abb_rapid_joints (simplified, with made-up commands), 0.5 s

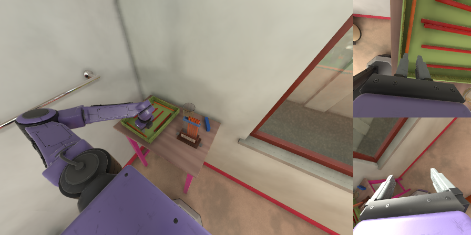R joints 137 136 88 141 43 124 -7, 299 -479 293, 58 -6 -81, -46 -84 -27, 94. L joints 90 98 73 129 34 103 90, 348 446 69, 1 27 -96, 100 -3 0, 23. Torso joints 773. Base. Head 35 49. Camera 114 45 658, 54 38 -75, 57 -82 0
T_ROB_R: MoveAbsJ [136.5,136.1,88.3,141.4,42.8,124.3,-6.5], v10, fine, tool0;
T_ROB_R: g_MoveTo 94.0;
T_ROB_L: MoveAbsJ [89.8,98.2,73.2,129.0,33.5,102.8,90.1], v10, fine, tool0;
T_ROB_L: g_MoveTo 22.8;
Set_torso [772.6];
Set_base [0.0,0.0,0.0];
Set_head [35.0,49.0];

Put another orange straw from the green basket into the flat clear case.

T_ROB_L: MoveAbsJ [88.8,97.0,71.2,128.2,32.1,100.6,92.7], v20, fine, tool0;
